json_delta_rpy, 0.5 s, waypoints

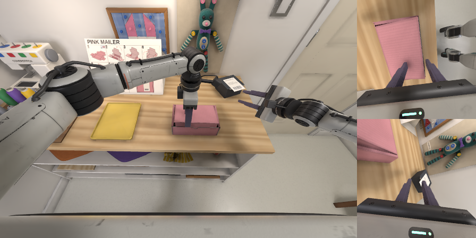R 601 -309 135, 82 29 -49, 57 -37 73, 37. L 502 -41 101, -4 0 -100, -100 3 4, 63. Base. Head 0 52. Camera 145 0 552, 61 0 -79, 0 -100 0

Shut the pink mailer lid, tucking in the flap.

{"right": {"position": {"x": 76.0, "y": -40.0, "z": -6.0}, "rotation": {"roll": -23.4, "pitch": 7.4, "yaw": 15.1}, "grip": 0.36}, "left": {"position": {"x": -2.0, "y": 0.0, "z": -20.0}, "rotation": {"roll": 0.1, "pitch": 3.6, "yaw": 0.5}, "grip": 0.49}, "base": {"forward": -0.1, "left": 0.0, "turn_left": 0.0}}
